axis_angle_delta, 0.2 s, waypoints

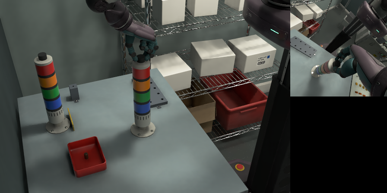R 496 -80 301, 0 -1 -100, -100 -2 0, 18, tips 14 29 124, 23 62 125, 5 61 125, -10 43 56, -22 42 51. Base. Camera 803 772 833, -28 -75 -60, -93 36 -2

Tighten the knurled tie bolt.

position: 0.0 -0.1 0.0; rotation: 0.01 0.00 -1.00 42.9; gripper: 0.3; thumb: 0.3 2.1 -0.6; index: -0.1 -0.9 -0.3; middle: 0.0 -1.0 -0.4; ring: 0.0 -0.1 0.0; little: 0.1 -0.1 0.2
base: 0.0 0.0 0.0
